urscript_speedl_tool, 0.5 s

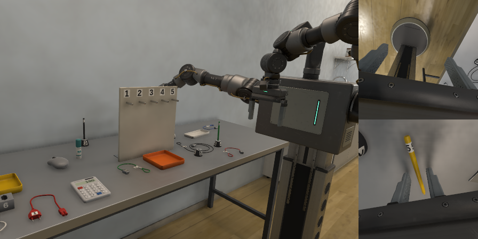R -177 481 1527, -7 97 -23, 95 0 -32, 31. L 337 199 947, 0 100 0, -68 0 73, 110. Base. Camera 503, 2 23 97, 100 -7 0

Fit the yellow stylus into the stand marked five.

speedl(in_tool([0.005, 0.000, 0.014, 0.00, 0.00, 0.01]), a=5) # right
rq_move(183) # right
speedl(in_tool([0.000, 0.000, 0.000, 0.00, 0.00, 0.00]), a=5) # left
rq_move(0) # left
set_base([0.000, 0.000, 0.000])
